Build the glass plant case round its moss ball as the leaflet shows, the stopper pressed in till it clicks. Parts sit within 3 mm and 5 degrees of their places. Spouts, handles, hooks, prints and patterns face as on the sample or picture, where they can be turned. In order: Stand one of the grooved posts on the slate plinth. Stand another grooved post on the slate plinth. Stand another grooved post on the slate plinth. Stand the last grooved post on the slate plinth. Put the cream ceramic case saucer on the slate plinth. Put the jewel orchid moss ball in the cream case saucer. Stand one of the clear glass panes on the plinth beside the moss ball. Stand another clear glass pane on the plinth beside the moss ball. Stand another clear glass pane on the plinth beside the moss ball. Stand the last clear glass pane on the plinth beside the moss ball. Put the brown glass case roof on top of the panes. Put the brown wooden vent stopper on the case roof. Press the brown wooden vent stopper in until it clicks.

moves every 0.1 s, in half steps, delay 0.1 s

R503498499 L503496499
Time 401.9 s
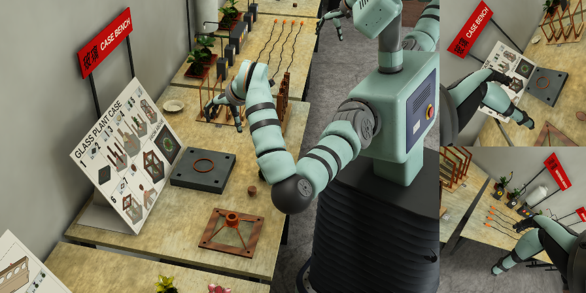C538 R598692669500600500421500562081t513490603i518589604m503590605e692649652 L499682512500600500578500438081t513510603i518411604m503411605e536680439

R503494499 L503494499
R503486499e500490500 L503486499e505484498
R505476498e502480501 L503476497e509468493
R505466498e502476505 L506466496e511458491
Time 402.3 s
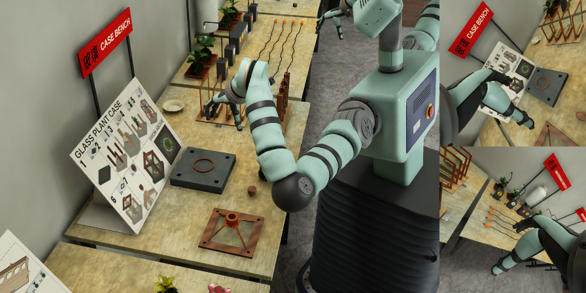C538 R599689669500600500421500562081t513490603i518589604m503590605e692646651 L499679512500600500578500438081t513510603i518411604m503411605e537676439

R505458498501500503500e501478511 L507460498501500503500e511452493
R504454499e500480513 L504454499e509444493
R503448499e497482516 L503448499e508438494
R502452501e495486515 L500452500e506442496
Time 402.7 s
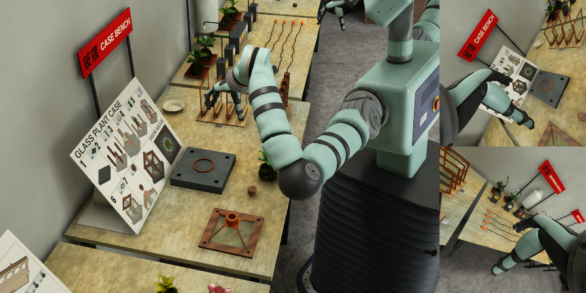C538 R599679669499600501421499562081t513490603i518589604m503590605e692641653 L500669512499600501578501438081t513510603i518411604m503411605e539664437

R500464500e496486511 L500462500e506454496
R501468498e496486511 L503466499e506460496
R503460499e497482509 L503460499e506452496
R503460499e497480509 L503460499e508450496
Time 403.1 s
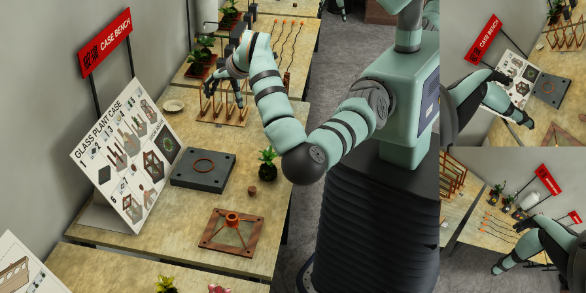C538 R599670669499600501421499562081t513490603i518589604m503590605e692637656 L499661512499600501578501438081t513510603i518411604m503411605e541653436

R503460499e495478507 L503460499e506450496
R503458499e496474505 L503456499e505450498
R502460501e496474505 L502458501e505450498
R500458500e496470505 L500458500e505448498
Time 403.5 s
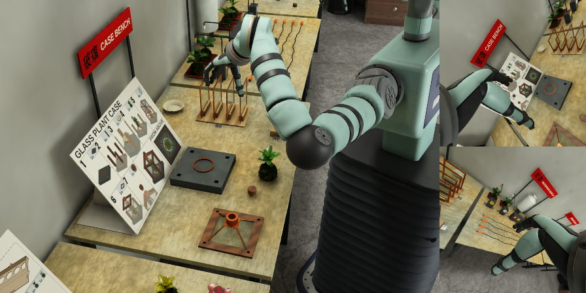C538 R599662669499600501421499562081t513490603i518589604m503590605e691631657 L500652512499600501578501438081t513510603i518411604m503411605e542642436

R501456498e497466503 L501456498e506448496
R503456499e497464501 L503456499e506448496
R503456499e497462501 L503456499e505446498
R501454498e496460501 L503452499e504444499
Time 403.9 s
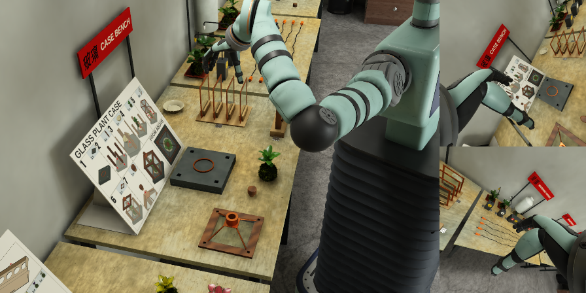C538 R599652669499600501421499562081t513490603i518589604m503590605e691623657 L499642512499600501578501438081t513510603i518411604m503411605e543630435

R502454501e497460501 L500454500500500500500e504446499
R502454501e498460499 L500456500e504448499
R500460500e498462499 L503460499e503454499
R501458498e498460499 L503458499e503454499
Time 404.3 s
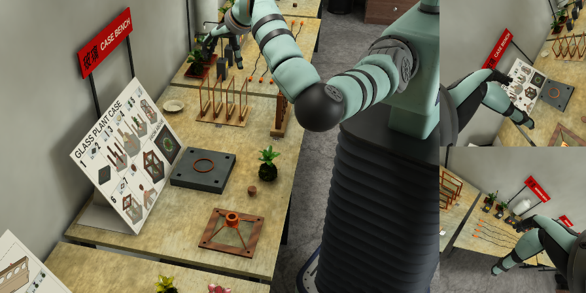C538 R599643669499600501421499562081t513490603i518589604m503590605e690615657 L499633512499600500578501438081t513510603i518411604m503411605e544619435

R503458499e498458499 L502456501500500500500e503452499
R503458499501500498500e498456499 L503456499e502452501
R502460501e498458499 L503458499e503456499
R502460501e500460500 L500462500e501458498
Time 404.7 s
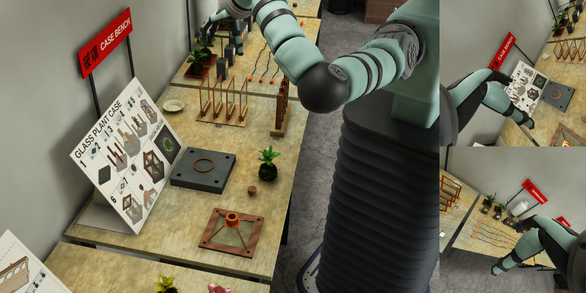C538 R599634669500600501421499562081t513490603i518589604m503590605e690605657 L499624512499600500578501438081t513510603i518411604m503411605e545608434

R503466499e503460499 L500464500e501460498
R501474498e503464499 L503472499e501468498
R500482500e503476499 L503482499
hold
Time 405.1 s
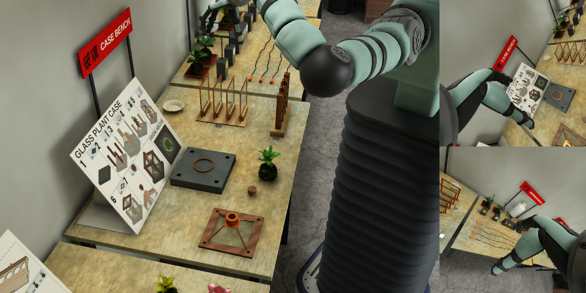C538 R598628669500600501421499562081t513490603i518589604m503590605e690597657 L499618512499600500578501438081t513510603i518411604m503411605e545601434

R503496499
R503494499498500499500
hold
hold
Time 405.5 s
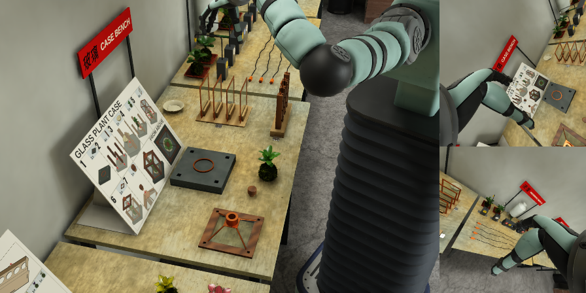C538 R598628669500600500421500562081t513490603i518589604m503590605e690598657 L499618512499600500578501438081t513510603i518411604m503411605e545601434

hold
B500501505
R503496499 B501503515
B502505527
B503506538
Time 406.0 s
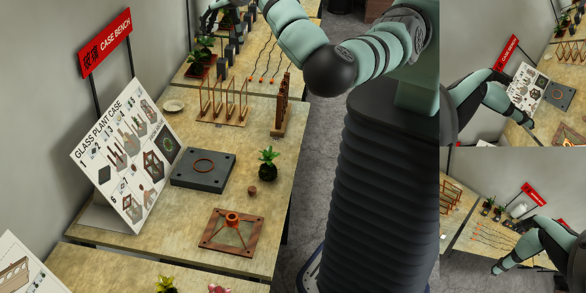C538 R594628668500600500419500559081t513490603i518589604m503590605e684598659 L500618508499600500580501440081t513510603i518411604m503411605e548601430

L497498497501500498500 B504508548
B504510556
B504511564
B504512570
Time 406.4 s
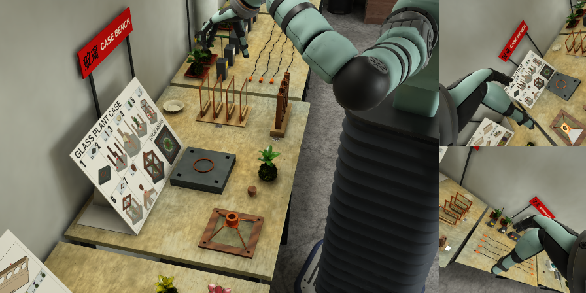C538 R570628658500600500411500546081t513490603i518589604m503590605e658598664 L502618486500600500589500454081t513510603i518411604m503411605e564601415

B505513573
B505513575
B505513576
B505513574
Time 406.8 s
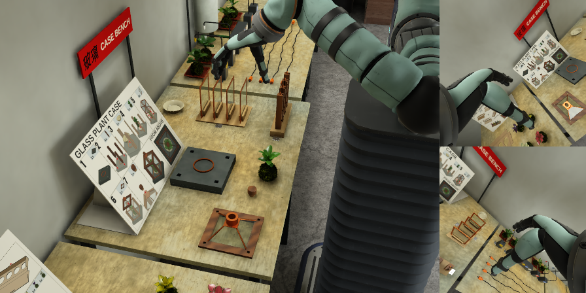C538 R539628637500600500403500524081t513490603i518589604m503590605e623598663 L512618453500600500597500475081t513510603i518411604m503411605e589601399

B505513570
B504512565
B504510558
B503508550
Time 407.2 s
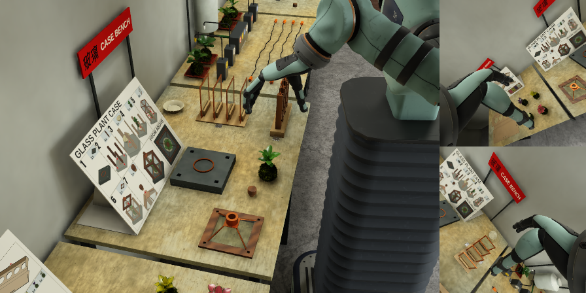C538 R515628612500600500400500503081t513490603i518589604m503590605e593597656 L527618427500600500600500496081t513510603i518411604m503411605e613601390

B503507540
B502505530
B501503519
hold
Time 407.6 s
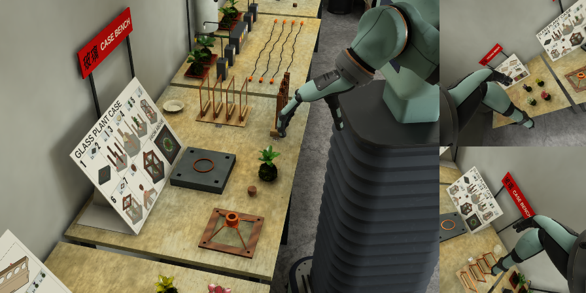C538 R504628597500600501400500492081t513490603i518589604m503590605e579598650 L538618414500600501600500508081t513510603i518411604m503411605e626601388

hold
hold
hold
hold
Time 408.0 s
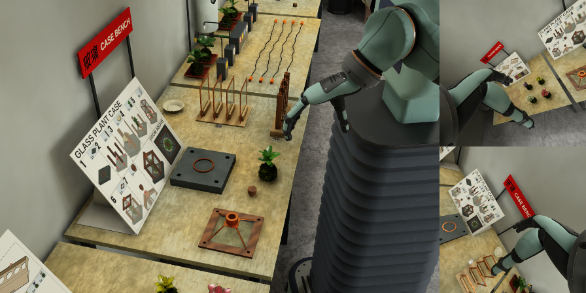C538 R504628596500600500400500491081t513490603i518589604m503590605e579598650 L539618414500600500600500508081t513510603i518411604m503411605e626601388

hold
hold
Ri499500500m500494500
Ri497500500m500472495
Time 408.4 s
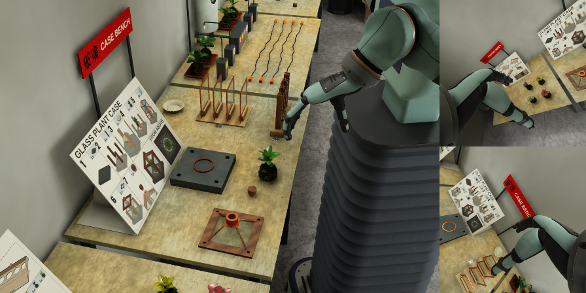C538 R504628596500600500400500491081t513490603i518589604m503589605e579598650 L539618414500600500600500508081t513510603i518411604m503411605e626601388

Ri496500500m501453477
Ri496500500m502456463
Rm503475466
hold
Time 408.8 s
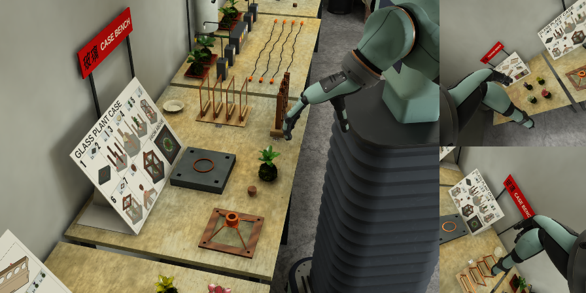C538 R504628596500600500400500491062t513490603i514589604m505540578e579598650 L539618414500600500600500508081t513510603i518411604m503411605e626601388

Rm500498493
Rm500499495
hold
R503498497498500499500
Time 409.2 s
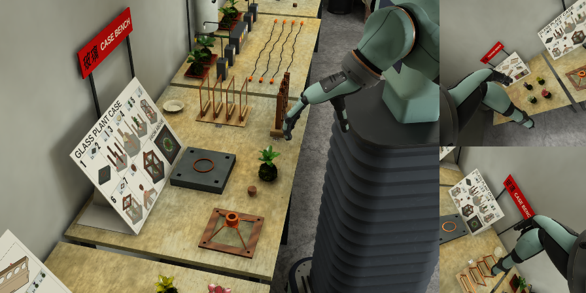C538 R504628596500600500400500491060t513489603i513588604m505536564e579598650 L539618414500600500600500508081t513510603i518411604m503411605e626601388

R506504489492500497500m500500499
R511510481486498493500
R515512469476498490500
R519514458469498485500
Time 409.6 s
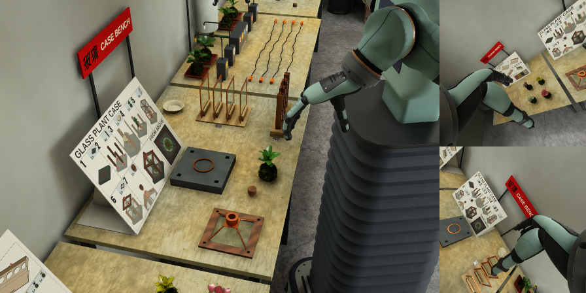C538 R505630593504600492401503490060t513489603i513588604m505536562e579599650 L539618414500600500600500508081t513510603i518411604m503411605e626601388

R525516447460500480500e499510502
R530512438451502477500e503510503
R532506433444504472500e499516502
R533498429436510465500e502522505
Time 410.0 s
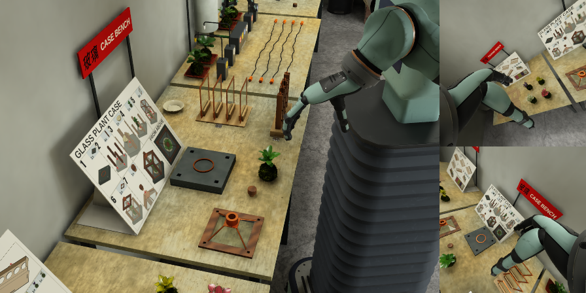C538 R511633579519590460402515488060t513489603i513588604m505536562e579602651 L539618414500600500600500508081t513510603i518411604m503411605e626601388

R533486429430516459500e504526506
R527472433423520454500e501530503
R516458442419526447500e506532506
R502450456415532439500e507532505
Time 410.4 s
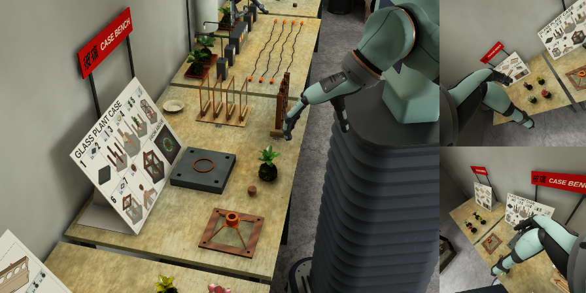C538 R518628562533546418409539485060t513489603i513588604m505536562e579608651 L539618414500600500600500508081t513510603i518411604m503411605e626601388

R485448476412540431500e510536508
R466450501412546423500e516534508
R449462525412550417500e517538506
R435484547412554410500e518540504
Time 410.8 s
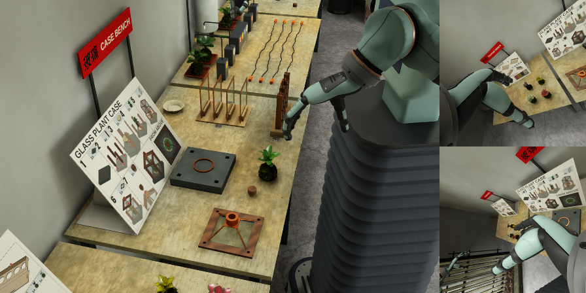C538 R511615558507471405434570474060t513489603i513588604m505536562e582616653 L539618414500600500600500508081t513510603i518411604m503411605e626601388

R428514568415558403500e523540506
R429548583418558400500e524540504
R441582592423560397500
R459610594428560395500
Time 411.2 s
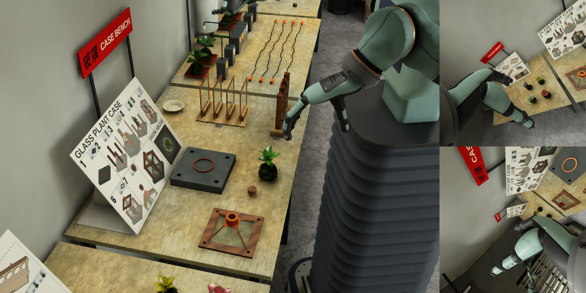C538 R493621576436442449474578443060t513489603i513588604m505536562e588624654 L539618414500600500600500508081t513510603i518411604m503411605e626601388

R486634590431558394500e534530505
R515650579435556393500e535530504
R544654564441552395500e535524504
R571646546448548399500e535518504
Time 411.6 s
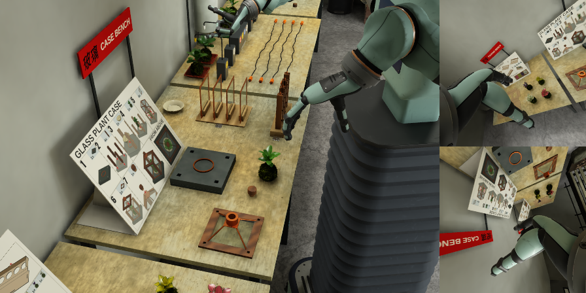C538 R491654596400502504497550413060t513489603i513588604m505536562e595630655 L539618414500600500600500508081t513510603i518411604m503411605e626601388

R589632529453544403500e534522501
R601614514457540409500e532518500
R609592504462534415500e529508502
R608572495465528422500e527508501
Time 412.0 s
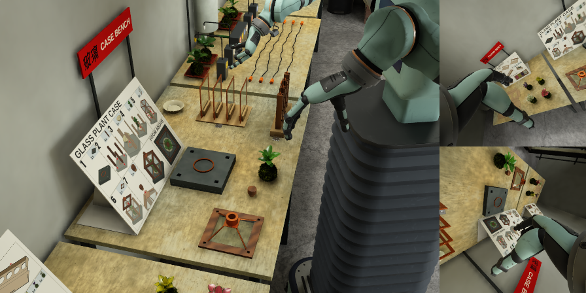C538 R513684602432570520491519402060t513489603i513588604m505536562e603634655 L539618414500600500600500508081t513510603i518411604m503411605e626601388

R601552488471524431500e523510500
R592534485475518438500e521504501
R579520485478514448500e517504500
R566512487483512458500e515504499
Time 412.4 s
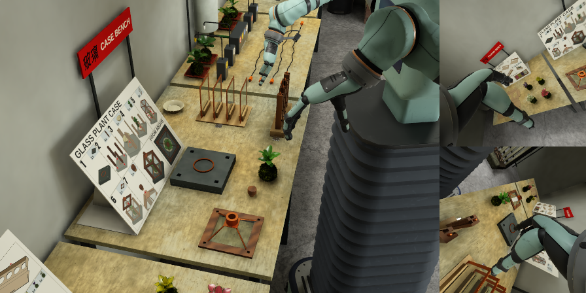C538 R536696599477597509480504402060t513489603i513588604m505536562e609636655 L539618414500600500600500508081t513510603i518411604m503411605e626601388

R551506488488508468500e511504499
R532500492491504478500e506502500
R518500496494502487500e503502499
Re502498501
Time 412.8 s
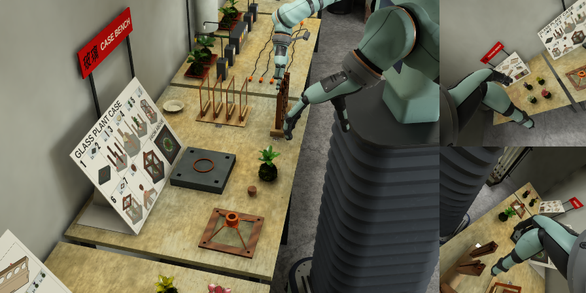C538 R546698596499600500475500403060t513489603i513588604m505536562e611636655 L539618414500600500600500508081t513510603i518411604m503411605e626601388

hold
hold
hold
hold
R500494500
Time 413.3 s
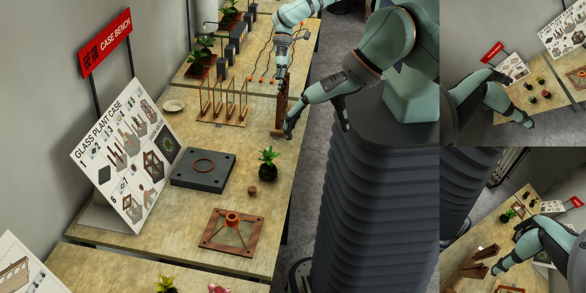C538 R547698596500600500475500403060t513489603i513588604m505536562e611636655 L539618414500600500600500508081t513510603i518411604m503411605e626601388

hold
hold
hold
R501502503t500505501i500494501
R501506503t500511501i500489501
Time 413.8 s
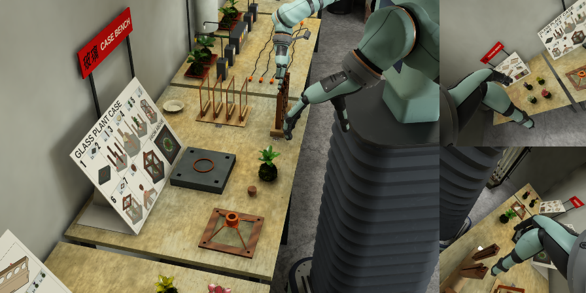C538 R547698596500600500475500403058t513490604i513586605m505536562e611636655 L539618414500600500600500508081t513510603i518411604m503411605e626601388

R500514500t500512501i500488501
R501520498t500513500i500492499
R503518499t500512500i500492499
R500508500t500512500i500491500
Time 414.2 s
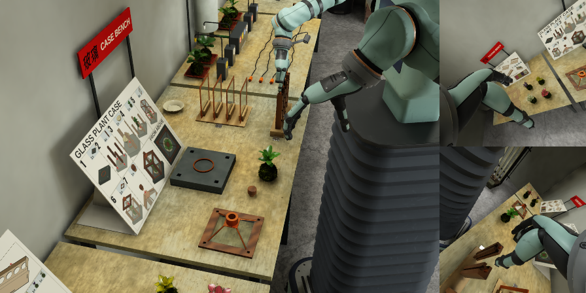C538 R547702596500600500475500403036t513506604i513572605m505536562e611639654 L539618414500600500600500508081t513510603i518411604m503411605e626601388

R499502502t500503500i500498500
Rt500509499i500491499m500500499
Rt500502500i500496500m499500500
Rt500503500i500495500m499500500
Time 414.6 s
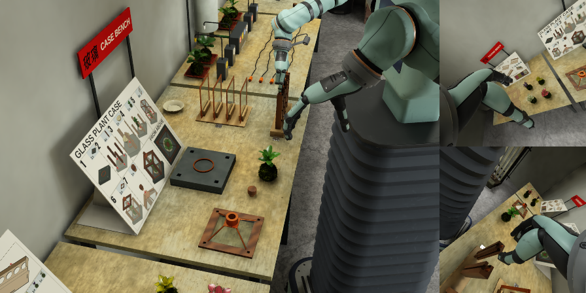C538 R547703596500600500475500403023t513514604i513564605m505536562e611639654 L539618414500600500600500508081t513510603i518411604m503411605e626601388

Rt500503500i500496500m500500501
Rt501513498i501486497m501500498
Rt500501500i500498500m501500500
Ri500504500
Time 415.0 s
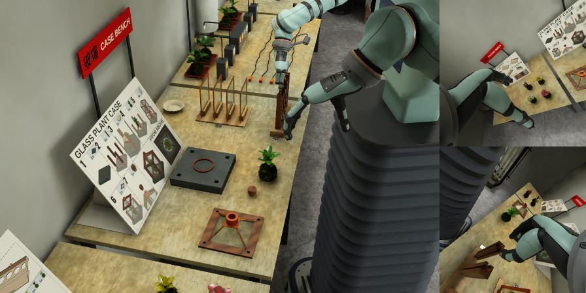C538 R547703596500600500475500403012t513521604i513555604m506536561e611639654 L539618414500600500600500508081t513510603i518411604m503411605e626601388

Rm500500501
R500502500500502500500
R500508500t500499500
R502518501501502498500
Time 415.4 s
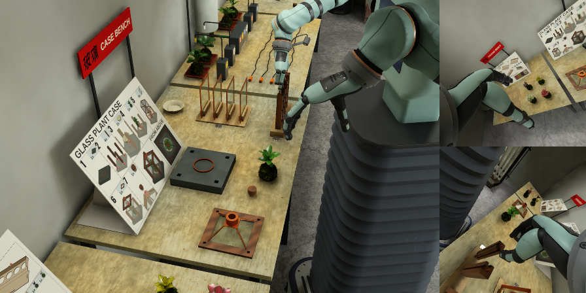C538 R547704596500600500474500403021t513516604i513563605m506536562e611640653 L539618414500600500600500508081t513510603i518411604m503411605e626601388

R502526501
R500530500500502500500
R500530500t500503500i500498500
R500520500t500505500i500496500
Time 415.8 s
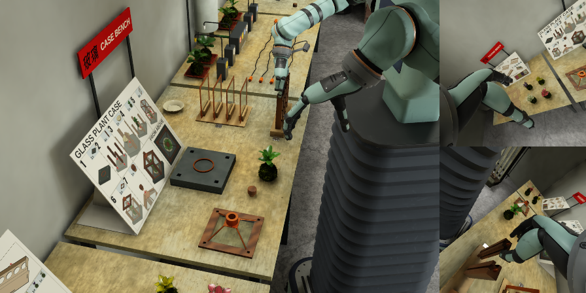C538 R547711596501600500473500404021t513516604i513563605m506536562e611645651 L539618414500600500600500508081t513510603i518411604m503411605e626601388

R500510500
Rt500504500i500497500
Rt500504500i500497500
Ri500497500
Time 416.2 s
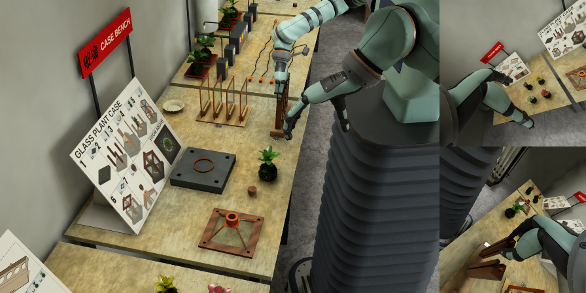C538 R547712596501600500473500404013t513522604i513558605m506536562e611646651 L539618414500600500600500508081t513510603i518411604m503411605e626601388

Rt500504500i500497500
Ri500497500
Rt500503500i500497500
Rt500504500i500497500
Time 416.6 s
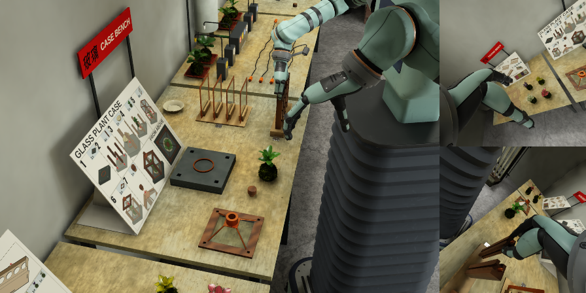C538 R547712596500600500473500404009t513525604i513556605m506536562e611646651 L539618414500600500600500508081t513510603i518411604m503411605e626601388

Rt500504499i500497499
Rt501513496i502488496m500500498
Rt502521492i503480492m500500497
R500492500t502522491i503479492
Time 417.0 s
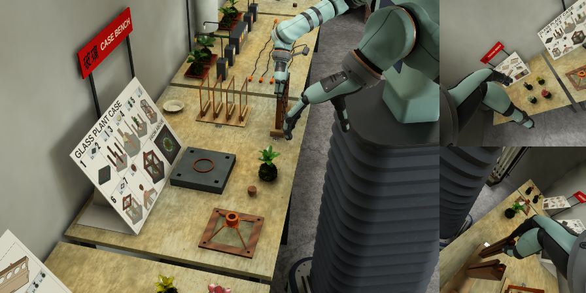C538 R547712596501600500473500404006t513527604i513554605m506536560e611646651 L539618414500600500600500508081t513510603i518411604m503411605e626601388

R500486500i503478491m500500497
R502478501m500500497
R502472501e502488505
R500476500m500500497
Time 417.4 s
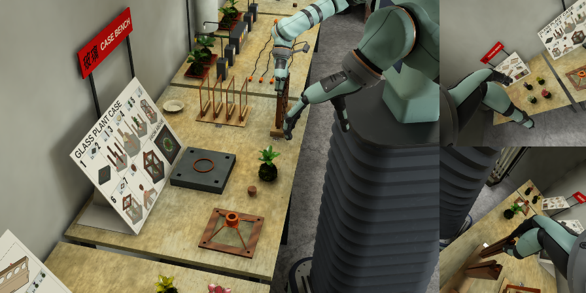C538 R547708596500600500473500404005t513528604i514554605m506536557e611644652 L539618414500600500600500508081t513510603i518411604m503411605e626601388

R500484500
R500490500
Rm500500498
hold
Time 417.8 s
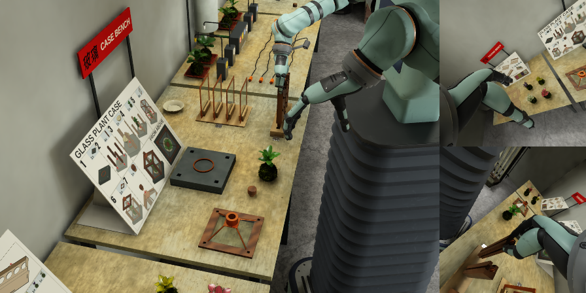C538 R547706596501600500473500404005t513528604i514554605m506536555e611642652 L539618414500600500600500508081t513510603i518411604m503411605e626601388

hold
R502494501t502518493i502482493m500501499
R500490500t502516494i501484494
R498482499500502500500t502514495i501485495
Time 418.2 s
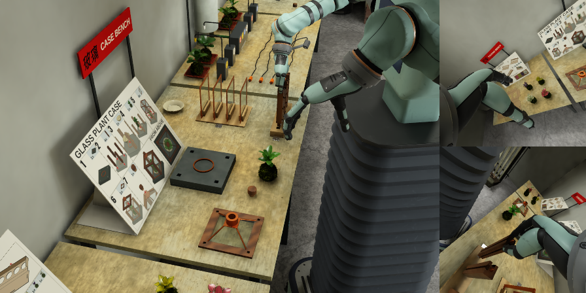C538 R547705596500600500473500404006t513528604i514554605m506537553e611642653 L539618414500600500600500508081t513510603i518411604m503411605e626601388

R495476496500506500500t502513496i501486496
R484476492500516500500t501513496i502487496
R469482485500524500500t501512496i502487496
R453488477500530500500i502488496
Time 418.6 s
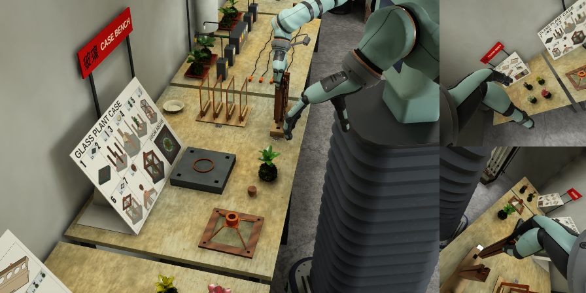C538 R543701594501600500462500407006t513527604i513554605m506537553e609640653 L539618414500600500600500508081t513510603i518411604m503411605e626601388

R441494473500534500500t501512496
R436496471500536500500t500511496
R436494470500536500500e460544476
R437494468499536502500i502489497
